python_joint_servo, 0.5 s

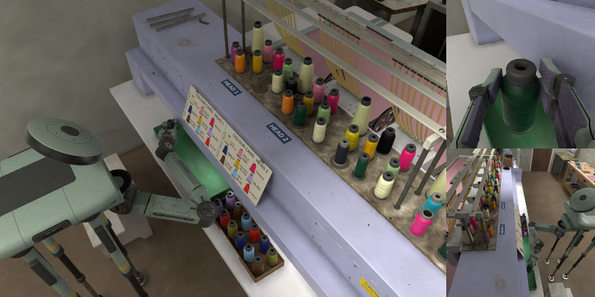R joints 41 69 -87 141 -152 50 49, 613 356 182, 49 83 -26, 86 -50 0, 46. Torso joints 610. Base. Camera 188 -1024 1561, 31 59 -75, 85 -53 -7
arm.servo_j([0.715, 1.207, -1.515, 2.457, -2.649, 0.869, 0.861])
arm.gripper.move(0.046)
torso.move(0.610)
base.move(0.000, 0.000, 0.000)

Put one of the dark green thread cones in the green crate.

arm.servo_j([0.802, 1.014, -1.686, 2.401, -2.778, 0.778, 0.715])
arm.gripper.move(0.020)
